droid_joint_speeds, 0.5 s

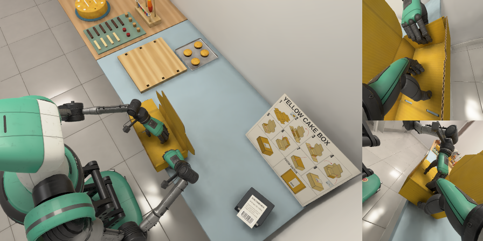R joints 33 20 -18 94 73 -93 -66, 471 -87 796, -2 19 -98, -8 98 19, 10, tips 15 37 124, 21 62 125, 4 62 125, -13 62 120, -27 60 109. L joints 28 27 -29 110 47 -75 -18, 474 69 777, -1 -1 -100, -56 83 0, 60, tips 15 -8 124, 21 -83 125, 4 -83 124, -13 -87 121, -28 -88 109. Torso joints 209. Base. Camera 330 -482 1965, 22 43 -88, 88 -47 -1

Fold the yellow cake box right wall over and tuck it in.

[0.02, 0.00, -0.02, -0.04, 0.02, -0.03, -0.06, 1.00, 0.000, 0.003, -0.003, 0.000, 0.000, 0.000, 0.000, -0.003, -0.002, 0.000, 0.000, 0.000, 0.000, 0.000, 0.000, -0.02, 0.01, 0.01, 0.09, -0.05, -0.04, 0.11, 0.29, 0.000, 0.000, 0.000, 0.002, -0.006, 0.001, 0.000, -0.005, 0.003, 0.000, 0.000, 0.000, 0.000, 0.000, 0.000, 0.000, 0.000, 0.000, 0.000]
